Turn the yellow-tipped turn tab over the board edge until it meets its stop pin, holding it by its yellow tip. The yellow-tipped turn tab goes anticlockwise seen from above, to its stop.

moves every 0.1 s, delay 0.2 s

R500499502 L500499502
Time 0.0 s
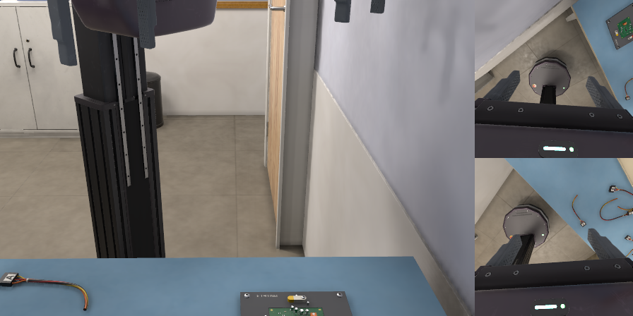C525 R462536403500600500438500422110e392449430 L548530445500600500438500422110e537454521

hold
R501500500499499499500
R503501498499499498500 L499500502
R505502496499498497500
R507503494498497496500e497509491
R510503492497497494500e496512489
R512504491496496493500e495513489
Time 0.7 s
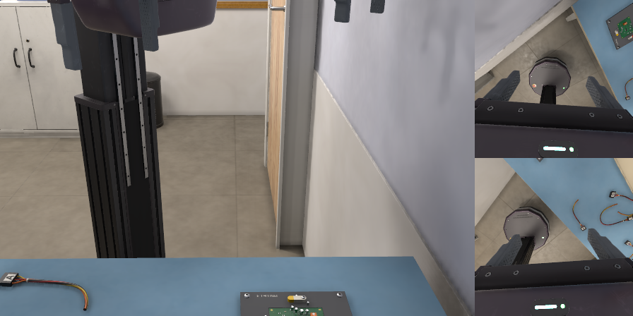C525 R464537401504600499440501420110e392450429 L548530445500600500438500422110e537454521

R514505489496496492500e495516489
R516505487495495491500e495519488
R519505485494495490500e494521486
R521505483493496489500e494524485
R521506482493497488500e493527486
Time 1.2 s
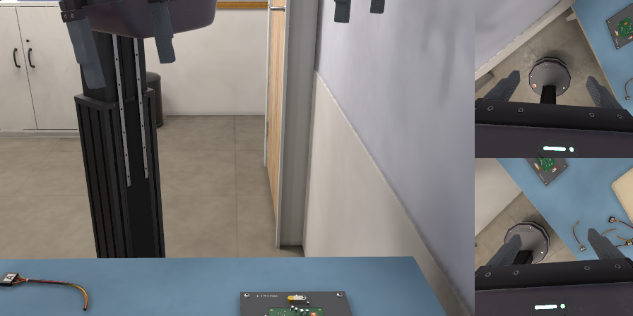C525 R472540394519598492447503415110e388459423 L548530445500600500438500422110e537454521

R522505481492497487500e493531486
R523504479491498487500e494534486
R523505478490499487500e496536487
R523505477490501487500e496539488
R522504477490503487500e498541489
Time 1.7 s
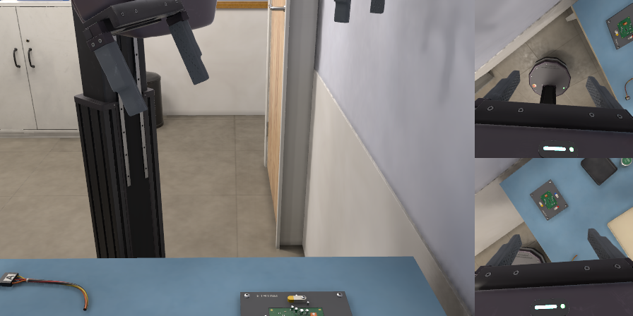C525 R484543382542589480453502412110e384475416 L548530445500600500438500422110e537454521

R519505476490504488500e500543491
R517506475490506488500e501547493
R514508476490508489500e503550497
R509511477490510491500e504548500
R507512478491511493500e507549502
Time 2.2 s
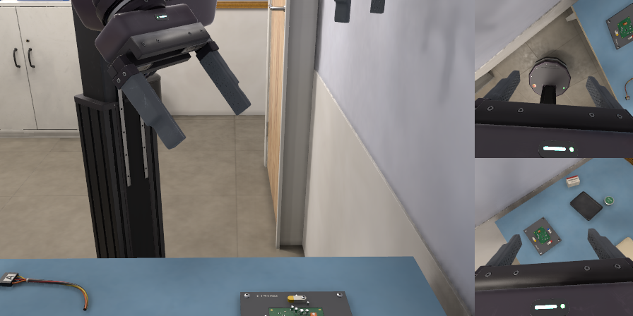C525 R496547367558572461446498416110e383499411 L548530445500600500438500422110e537454522

R503517480493513495500e511553505
R501520484495514496500e514553509
R498525488497515498500e516552512
R495528492499516501500e519550514
R493532499501516504500e522548517
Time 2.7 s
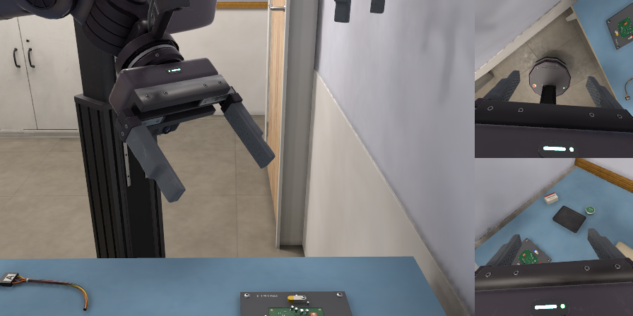C525 R499556356553560440428495431110e387526413 L548530445500600500438500422110e537454522

R492535505503516505500e524546521
R492538512505516507500e525543524
R491539519507515509500e527539525
R492539526509513510500e528534526
R493538533511512511500e529531528
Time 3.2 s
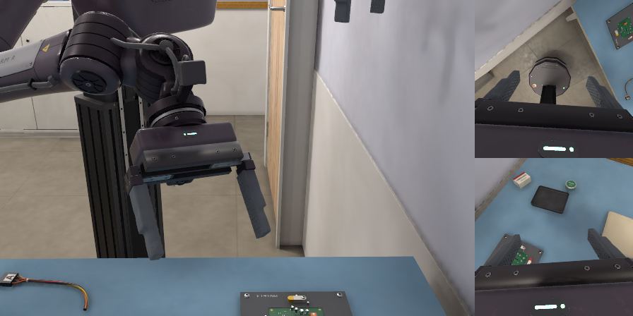C525 R495576357527568431411490455110e398552424 L548530445500600500438500422110e537454522

R495535538513511511500e531526529
R498531540515512509500e532522528
R502524538516515504500
R507517533517520498500
R513510526517527491500
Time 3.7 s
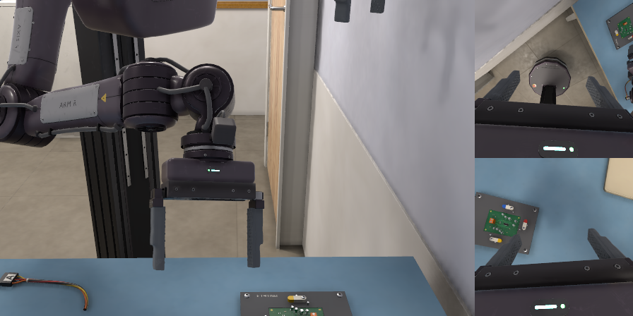C525 R492596376499585448405482473110e413568440 L548530445500600500438500422110e537454521

R519505519517536485500
R523500510516542481500
R525496502514543480500
R524495498513542481500
R521494496512539483500
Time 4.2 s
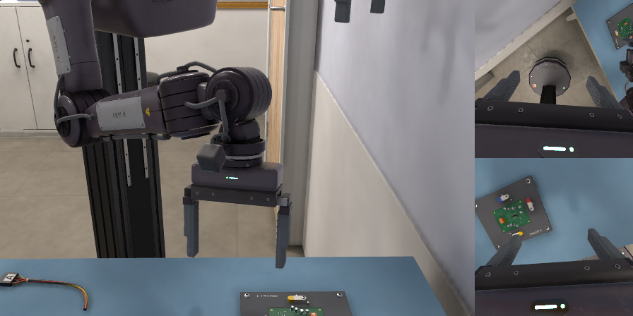C525 R502600386500598480406507534110e435573453 L548530445500600500438500422110e537454521

R519494494511537485500
R517494494510534487500
R515495496510530489500
R513496497509526491500
R511496497508522492500
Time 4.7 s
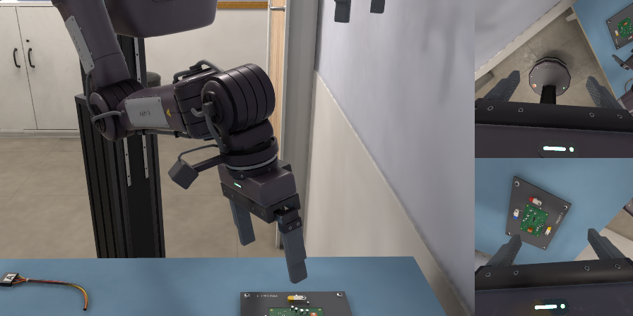C525 R513598383521598496456513589110e449571456 L548530445500600500438500422110e537454521

R509497498507519494500
R507498499506515495500
R505498500505511496500
R503498501503507498500
R502498501501504499500
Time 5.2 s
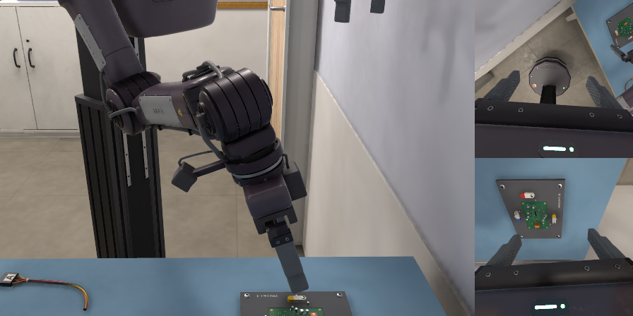C525 R518597381533594500493502600110e457568457 L548530445500600500438500422110e537454521

hold
hold
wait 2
R499498503
hold
hold
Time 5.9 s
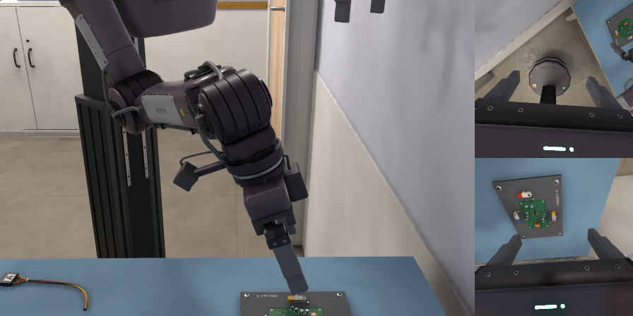C525 R519596381534594500498500600110e458568457 L548530445500600500438500422110e537454521

hold
R501504501500500500460
R502508501500500500460
R503511501500500500460
R502513501
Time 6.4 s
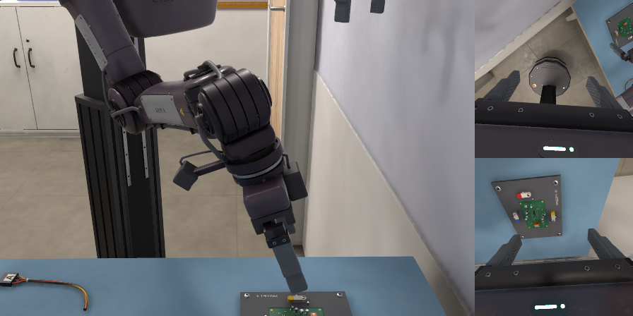C525 R519597381534594500498500600110e457568458 L548530445500600500438500422110e537454521

R502514502500500500460
R502513501500500500460
R502512501500500500460
R502511501499500500460
R502509502499500500467
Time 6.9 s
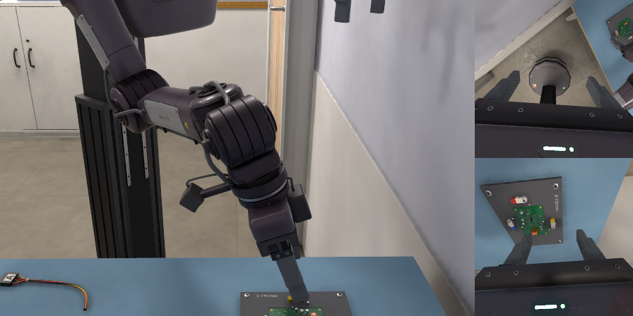C525 R521604381534594501498499600066e458568459 L548530445500600500438500422110e537454521

R501506502500500500500
R500503502
hold
hold
R499499501500500500492
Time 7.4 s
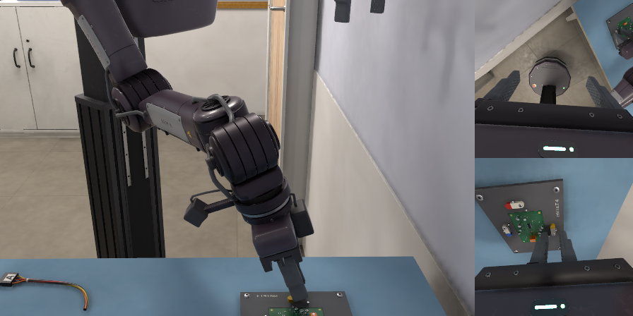C525 R522609381534594501498500600018e459568459 L548530445500600500438500422110e537454521

hold
R500499501
R500501501
R500503501
R500503501
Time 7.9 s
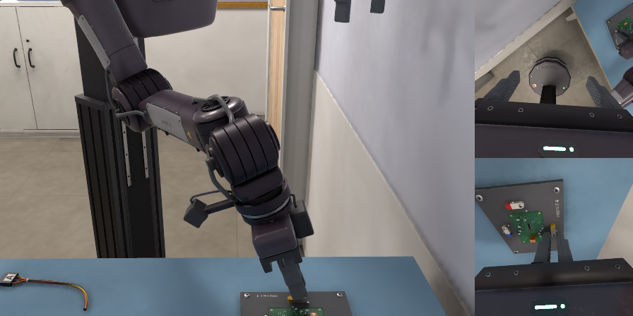C525 R522609381534594501498500600010e459568459 L548530445500600500438500422110e537454521

R500502501
R500501502
R499501502
hold
hold
